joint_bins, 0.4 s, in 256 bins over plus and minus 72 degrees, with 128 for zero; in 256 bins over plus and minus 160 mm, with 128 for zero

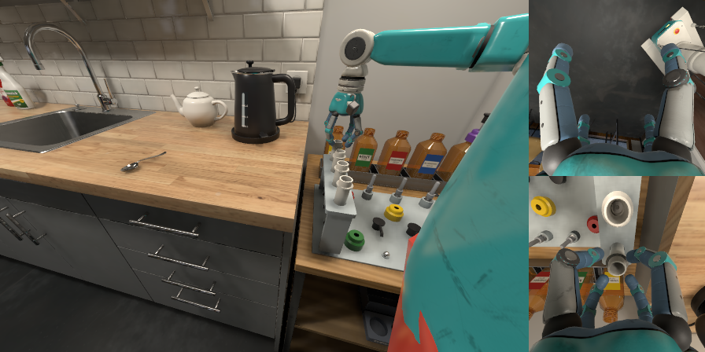R joints -4 74 2 98 74 -90 22, 327 -579 205, 0 0 -100, 96 -27 0, 42, tips 0 -31 123, 25 0 123, 0 25 123, -25 0 123. L joints 66 59 -59 89 -95 92 -48, 507 315 291, 0 0 -100, 0 -100 0, 126, tips 0 73 123, 73 0 123, 0 -73 123, -73 0 123. Torso joints 556. Base. Head -47 33. Camera 137 -65 410, 57 -61 -54, -73 -68 0

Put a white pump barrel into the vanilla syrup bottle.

128 127 127 127 127 129 128 75 128 132 128 123 128 128 128 123 128 133 128 128 128 128 128 128 128 128 128 255 128 128 128 128 128 128 128 128 128 128 128 128 128 128 128 128 128 128
